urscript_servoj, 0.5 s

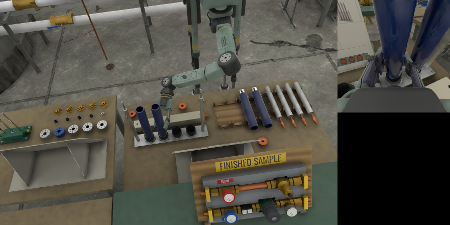R joints 0 94 115 110 -13 -81 -113, 726 -431 812, 88 -33 -34, -35 -94 0, 46. Torso joints 618. Base. Camera 1564 -307 2007, -61 -5 -79, 10 99 -13
servoj([0.0027, 1.6461, 2.0053, 1.9133, -0.2324, -1.4220, -1.9771])
rq_move(158)
set_torso([0.618])
set_base([0.000, 0.000, 0.0000])

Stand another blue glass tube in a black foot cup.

servoj([0.0017, 1.6461, 2.0039, 1.9139, -0.2337, -1.4211, -1.9768])
rq_move(136)
set_base([0.000, 0.000, -0.0001])
